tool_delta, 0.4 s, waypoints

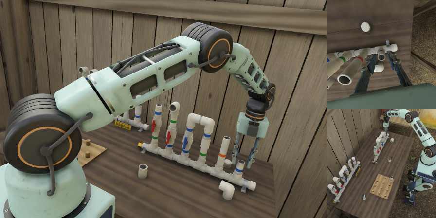R 361 448 679, 2 100 -2, 95 -2 -30, 41. Base. Camera 564, 5 37 93, 99 -12 0

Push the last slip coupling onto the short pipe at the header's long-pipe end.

R471482420500500501500
